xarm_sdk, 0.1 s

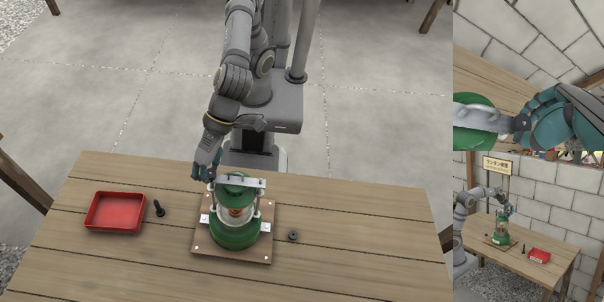R 548 -61 290, -2 1 -100, 87 -50 -2, 18, tips 11 23 104, 19 55 105, 3 53 104. Base. Camera 907 44 868, -59 -11 -80, -15 99 -2
arm.set_servo_cartesian([547.9, -60.7, 290.2, -179.0, 0.2, 60.3])
arm.set_gripper_position(192)
arm.move_thumb(10.6, 23.2, 103.9)
arm.move_index(19.2, 55.0, 105.1)
arm.move_middle(3.1, 52.9, 104.2)
base.move(0.0, 0.0, 0.0)

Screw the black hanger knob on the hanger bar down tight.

arm.set_servo_cartesian([549.5, -59.5, 290.2, -180.0, -0.2, 25.8])
arm.set_gripper_position(39)
arm.move_thumb(19.3, 46.2, 95.8)
arm.move_index(17.2, 38.0, 99.1)
arm.move_middle(4.2, 47.6, 101.6)
